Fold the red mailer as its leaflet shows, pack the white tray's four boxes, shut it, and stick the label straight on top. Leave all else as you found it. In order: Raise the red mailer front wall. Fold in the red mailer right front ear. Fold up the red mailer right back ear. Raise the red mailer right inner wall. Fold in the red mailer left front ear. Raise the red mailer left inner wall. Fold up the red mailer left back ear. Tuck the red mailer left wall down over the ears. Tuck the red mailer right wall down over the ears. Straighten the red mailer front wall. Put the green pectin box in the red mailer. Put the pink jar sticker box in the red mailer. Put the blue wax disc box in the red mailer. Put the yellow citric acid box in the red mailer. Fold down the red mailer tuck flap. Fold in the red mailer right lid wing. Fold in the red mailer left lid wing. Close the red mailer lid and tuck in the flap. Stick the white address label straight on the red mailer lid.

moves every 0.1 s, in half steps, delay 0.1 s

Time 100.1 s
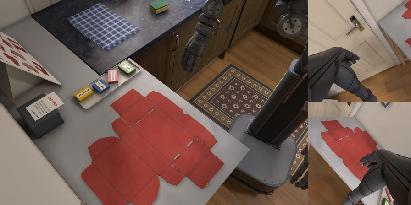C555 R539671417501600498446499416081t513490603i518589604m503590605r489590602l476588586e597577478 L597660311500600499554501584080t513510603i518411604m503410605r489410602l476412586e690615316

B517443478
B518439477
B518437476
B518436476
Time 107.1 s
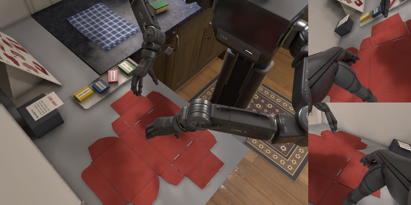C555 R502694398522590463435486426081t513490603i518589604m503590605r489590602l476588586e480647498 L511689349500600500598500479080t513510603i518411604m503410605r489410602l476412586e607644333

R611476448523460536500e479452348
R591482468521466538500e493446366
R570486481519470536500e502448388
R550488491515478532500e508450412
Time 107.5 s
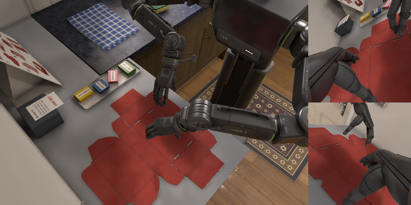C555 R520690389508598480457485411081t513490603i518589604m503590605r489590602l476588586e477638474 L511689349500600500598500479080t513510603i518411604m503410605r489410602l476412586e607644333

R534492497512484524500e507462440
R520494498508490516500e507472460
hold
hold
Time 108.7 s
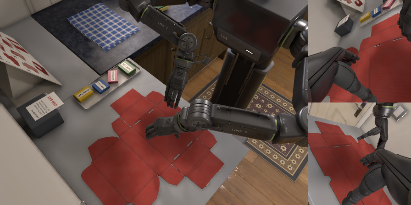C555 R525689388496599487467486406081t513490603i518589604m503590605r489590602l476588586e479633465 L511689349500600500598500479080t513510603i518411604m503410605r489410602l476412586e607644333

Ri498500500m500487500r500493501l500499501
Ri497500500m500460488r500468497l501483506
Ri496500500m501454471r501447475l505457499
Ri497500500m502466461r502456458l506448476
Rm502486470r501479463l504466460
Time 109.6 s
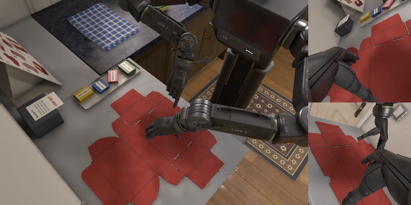C555 R525689388496599487467486406061t513489603i513589604m506537563r491534559l482533551e479633465 L511689349500600500598500479080t513510603i518411604m503410605r489410602l476412586e607644333

R504502502t500509500i500490499 L500520504t500487503i500506502m500504501
R506506500500502500500t500511495i500487493 L496542504t500499501i500502501m500502500r500502500l500501501
R506510498500504500500t500513489i500487487 L494564506t500490502i500504501m500503500r500501500
R508514496500508500500t500511488i500490489 L494570506502500500500t500503500i500500499
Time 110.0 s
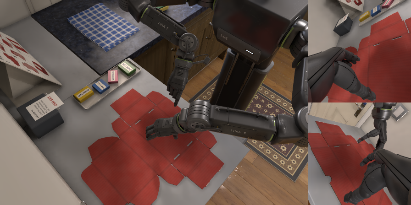C555 R526690388496599487467486407042t513501601i513575600m506537563r491534556l482532550e479633464 L510693350500600500598500479078t513505605i518414605m503413606r490414602l476415587e606647334

R510520496500510500500t500510491i499497494e507506472 L496562504
R512524494500512500500t500504496i500497498e511498462 L498548504t500505499
R514528492502514500500t500503498e513494454 L500540502
R514530492502514500500t500503499e517492450 L502534502
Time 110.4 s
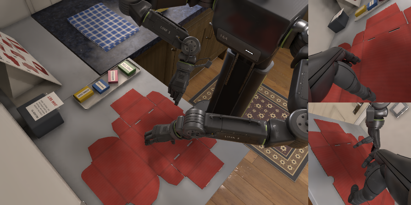C555 R527693388495599487462487408028t513512591i513568592m506537563r491534556l482532550e480634461 L509703350500600501598500479077t513506604i517418606m503414605r490414602l476415587e605652335

R516528494502514500500t501508499i501494499m500500498r500500498l501501498e517496452 L504532500
R514524494500512500500t500502500i500497500m500500499r500500499l501500500e517496458 L504526502
R510520496500510500500t500498500i500501500m500500501r500500501l500500501e515496466
R506516496m500500501r500500501l500500501e515492472 Li500496499
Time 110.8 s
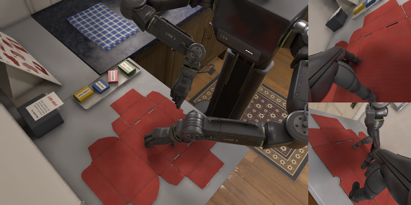C555 R530698386494599489454487412021t513516590i514563591m506537561r491534555l482533549e483633451 L509707350498600501598502479079t512507604i517418606m503414604r490414602l476415587e606654336

R502512496502504500500e510486478 Li500496498
Re506488486 Li501496498
R500502498500502500500 L502514500i501496498
hold
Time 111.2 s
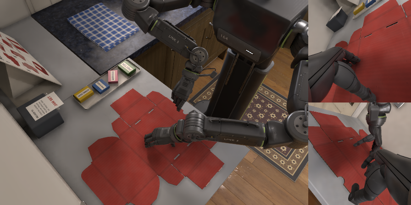C555 R530700386494599489452488413025t513513590i513566591m506537562r491534556l482533550e484631448 L509707350498600501598502479079t512507604i518416606m503414604r490414602l476415587e605654336

Li500495497
Li500495497m500501502
Li500495497
Li501494497
Li500496498m500501502
Li500499499
R498500500 Lt501499500i500501500
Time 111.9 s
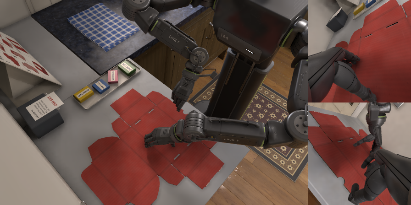C555 R530700386494599489452488413025t513513590i513566591m506537562r491534556l482533550e484631448 L509707350498600501598502479080t512507604i518415605m503414605r490414602l476415587e606654336

hold
hold
R498512500e502500496 L502518502i500497499
R496522500e506498490 L502520502i500496499
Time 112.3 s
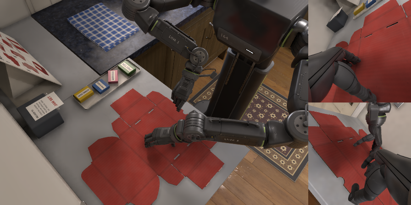C555 R530700385494599489452487413025t513513590i513566591m506537562r491534556l482533550e484631448 L509707350497600501598503479079t513508604i518418606m503414605r490414602l476415587e606654336

R496538498e508496482 Lt500498501i500495498
R496544498
R498548498 Li500498500
R498542500 Li500499500
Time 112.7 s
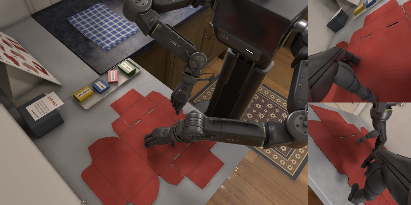C555 R529706385494599489452487413025t513513590i513566591m506537562r491534556l482533550e485631446 L509707350497600501598503479080t512508604i517416606m503415605r490414602l476415587e606654336

R496528500 Lt501497500
R496514498
R494504494
R492502492t501500500
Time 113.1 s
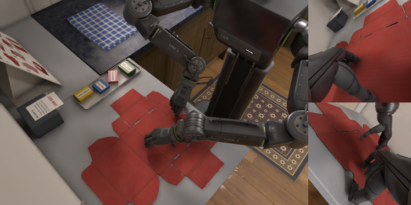C555 R529711385494599489452488413025t513513590i513566591m506537562r491534556l482533550e485635445 L509707350497600500598503479080t512508603i518414605m503414605r490414602l476415587e606654336

R490502490 Lt501496501
R490500492 Lt501495501m501501502
R492500494t501500501
hold
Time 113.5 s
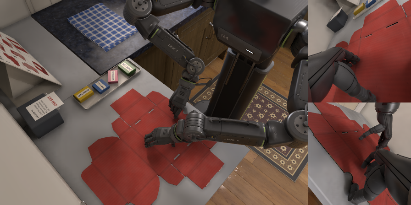C555 R528711384494599489452488413026t514513590i513566591m506537562r491534556l482533550e485635446 L509707350497600500598503479080t512508603i518415605m503414605r490414602l476415587e605654336

R496496496
R496494498t499501500 Lt502496501
R496490498t498502499e502486498
R496488498
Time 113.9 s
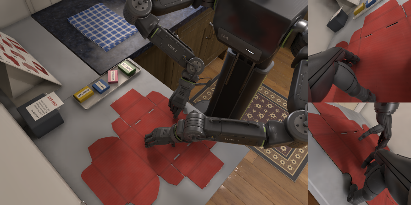C555 R528710383494599489452488413027t515511591i513566591m506537562r491534556l482533550e485635446 L509707350497600500598503479080t513507604i518415605m504414605r490414602l476415587e605654336

R496486498
R496488498
R494488496t498503498
R494488496t497503498
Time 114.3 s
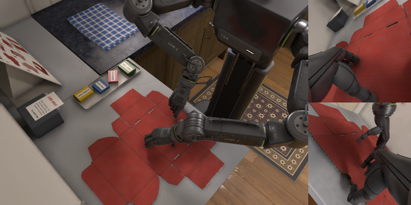C555 R528708383494599489452488413027t515511591i513566591m506537562r491534556l482533550e485633446 L509707350497600500598503479080t513507604i518415605m504414605r490414602l476415587e605654336

R494488496t498504498
R494490496
R494492496t500501499
R496492498t500499501 L502520502m500501502
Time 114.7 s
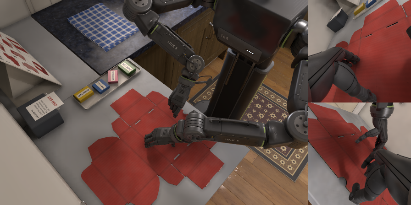C555 R527706382494599489452487413024t513515589i513566591m506537562r491534556l482533550e485631446 L509707350497600501598503479080t513507604i518415605m504414605r490414602l476415587e606654336

R496492498t500498501 Lt501495501
R496492498
R494490496 Lt500495501
R494490496
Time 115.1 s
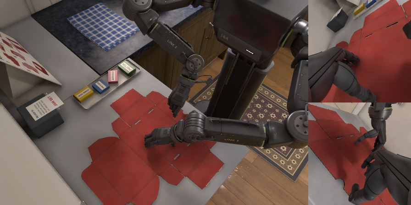C555 R527705382494599489452488413025t513513590i513566591m506537562r491534556l482533550e485630447 L509707350497600501598503479080t513507604i518415605m504414605r490414602l476415587e606654336

R492488494
R492488494
hold
Lm500502501
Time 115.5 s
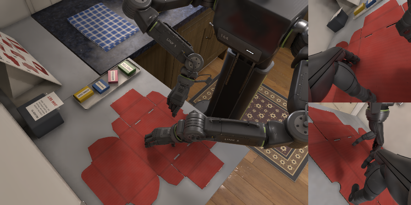C555 R526703381494599489452487413025t513513590i513566591m506537562r491534556l482533550e485629447 L509707350497600501598503479080t513507604i518415605m504414605r490414602l476415587e606654336

hold
hold
hold
R506504508
R514508516
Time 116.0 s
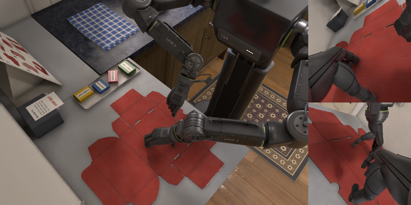C555 R526703381494599489452487413025t513513590i513566591m506537562r491534556l482533550e485629447 L509707350498600500598502479080t513507604i518414605m503414605r490414602l476415587e605654336

R520520522
R522532522e504520486 Lm499502502
R516540516
R506540508
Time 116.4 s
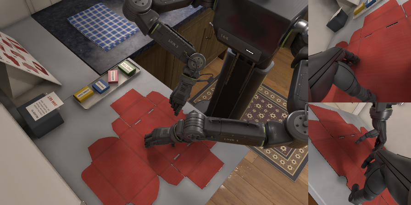C555 R529707385494599489452487413025t513513590i513566591m506537562r491534556l482533550e485632446 L509707350498600500598503479080t512507604i518414605m503414605r490414602l476415587e605654336

R498530502 Lm500502502
R496516498
R494504496
R490502492t501500500
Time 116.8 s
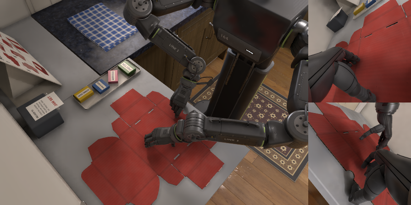C555 R529711385494599489452488413025t513513590i513566591m506537562r491534556l482533550e486635445 L509707350497600500598503479080t513507604i518414605m503414605r490414602l476415587e605655336

R488502490 L502520500500500494500
R490502490
R492500494
hold
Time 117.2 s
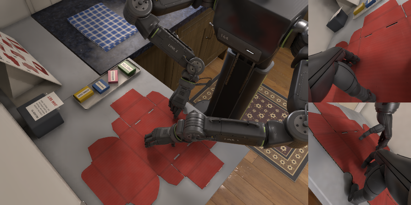C555 R528711384494599489452488413026t514512590i513566591m506537562r491534556l482533550e485635445 L509707350498600500598502479080t513507604i518414605m503414605r490414602l476415587e605654336

R496496496
R496492496
R496490496t499502500 Lm500503503
R496488498
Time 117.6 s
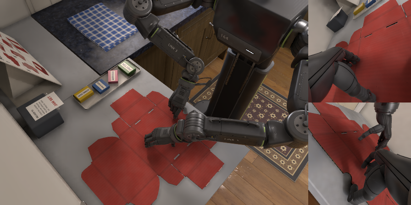C555 R528710383494599489452488413027t514511591i513566591m506537562r491534556l482533550e485634446 L509707350497600500598503479080t513507604i518414605m503414605r490414602l476415587e605655336

R496488498
R496488498t498503498 Lm500503502
R496488496t498504498
R496490496t499504498
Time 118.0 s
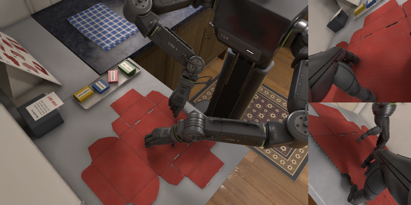C555 R528708383494599489452487413025t513513590i513566591m506537562r491534556l482533550e485633446 L509707350497600500598503479080t513507604i518414605m503414606r490414602l476415587e606655336

R496490498t500501500 Lm500503501
R496492498t501499501
R496492498
R496492498t500499500
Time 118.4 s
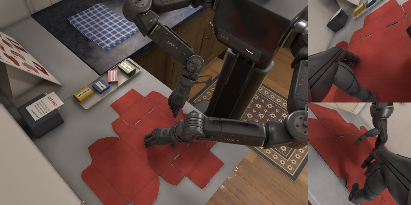C555 R527706383494599489452487413025t513514591i513566591m506537562r491534556l482533550e485632447 L509707350497600500598503479080t513507604i518414605m504414605r490414602l476415587e605654336

R496492496
R496492496e502486498
R496492496
R494490496
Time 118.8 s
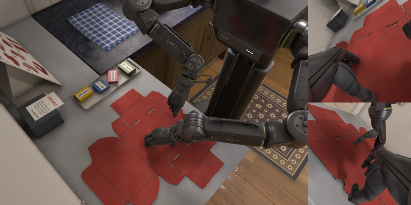C555 R527705382494599489452488413025t513513590i513566591m506537562r491534556l482533550e485631447 L509707350497600500598503479080t513507604i518414605m503414605r490414602l476415587e605654336

R492488494
R492488494
R494492496
hold
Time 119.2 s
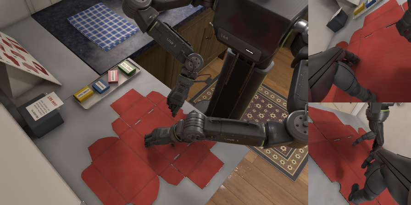C555 R526703381494599489452487413025t513513590i513566591m506537562r491534556l482533550e485628447 L509707350497600500598503479080t513507604i518414605m503414605r490414602l476415587e605654336

hold
Lt500496501
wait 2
R508504508
R516508514
R522520522
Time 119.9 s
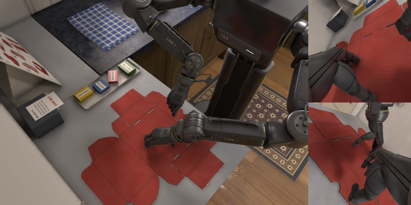C555 R526703382494599489452487413025t513513590i513566591m506537562r491534556l482533550e485628447 L509707350498600500598503479080t513507604i518414605m503414605r490414602l476415587e605654336

R520532522 Lt499496500
R514540516
R506540508e504530490
R500530502e504518492
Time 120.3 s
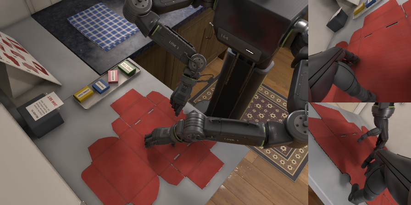C555 R529709385494599489452487413025t513513590i513566591m506537562r491534556l482533550e485634445 L509707350498600500598502479080t513507603i518414605m503414605r490414602l476415587e605654336

R496516498 Lm500504502
R494504494
R490502492t501500500
R488502490
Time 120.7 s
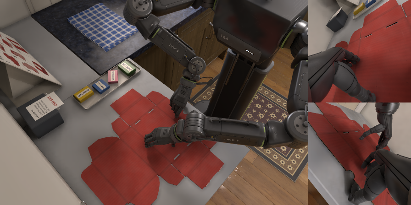C555 R529711385494599489452488413025t513513590i513566591m506537562r491534556l482533550e486635445 L509707350498600500598502479080t513507603i518414605m503414605r490414602l476415587e605655336

R490502492
R492500494 Lt500496501
hold
R496496496 Lm500505502
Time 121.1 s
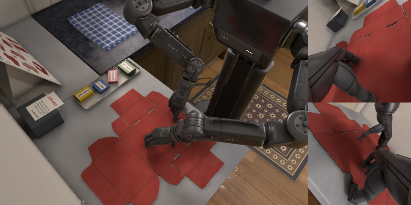C555 R528711384494599489452488413026t515512590i513566591m506537562r491534556l482533550e485634445 L509707350498600500598502479080t512507603i518414605m503414605r490414602l476415587e605655336

R498492498
R498490498t499501500
R498488498
R498488498
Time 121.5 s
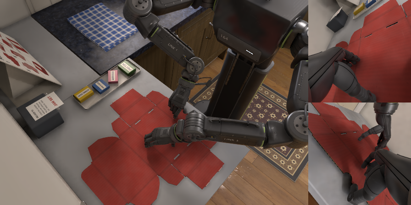C555 R528709383494599489452488413027t515512591i513566591m506537562r491534556l482533550e485634446 L509707350497600500598503479080t513507603i518414605m503414605r490414602l476415587e605655336

R496488498t498502499
R496488498
R496488496t498503499
R496488496
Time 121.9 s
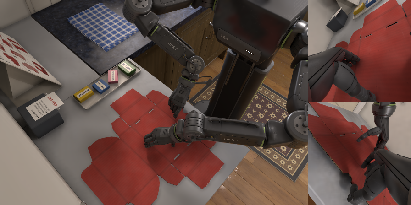C555 R528708383494599489452488413027t514512591i513566591m506537562r491534556l482533550e485633446 L509707350498600500598502479080t513507603i518414605m503414605r490414602l476415587e605655336

R494490496t498503498
R494490496
R494490496t498504498
R494490494 Lm501504502
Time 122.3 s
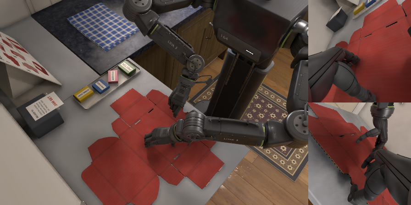C555 R527706383494599489452487413027t514512591i513566591m506537562r491534556l482533550e485632447 L509707350498600500598502479080t512507604i518414605m503414605r490414602l476415587e605655336

R494490494t498504498e502482498
R492488492t498504497e502486500
R492488492t499504497e502486500
R490486490
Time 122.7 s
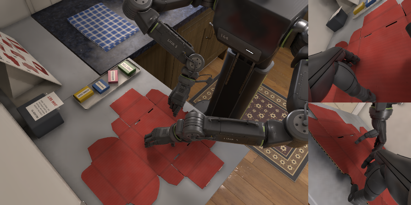C555 R527705383494599489452488413027t514512591i513566591m506537562r491534556l482533550e485630446 L509707350499600500598501479080t513506604i518414605m503414606r490414602l476415587e605654336

R488486488t500505497
hold
Rt501505496
Lm502506501
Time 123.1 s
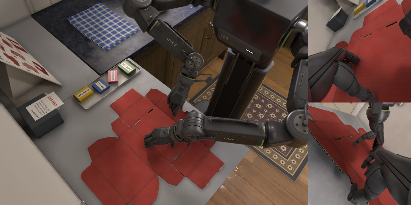C555 R526703382494599489452488413025t515513590i513566591m506537562r491534556l482533550e485628447 L509707350498600500598502479079t512506604i518414605m503413605r490414602l476415587e605654336

Rt501503497 Lt501497500
hold
R496498494t500501498 Lt502497501
R494494490
